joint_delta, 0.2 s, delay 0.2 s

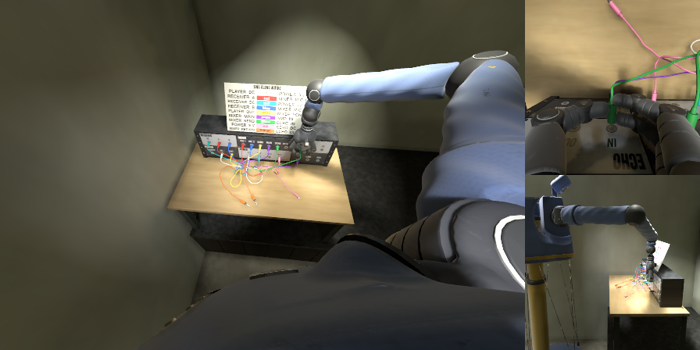R joints 91 60 -111 103 -69 -5 69, 707 -442 140, 3 0 -100, 45 89 1, 6, tips 0 -16 159, 15 9 162, -15 15 160. Torso joints 904. Head -19 53. Camera 125 -14 853, 57 -20 -80, -32 -95 1

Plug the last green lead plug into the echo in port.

R509490489474506513484494t500505497i500495497m500497498 E501500
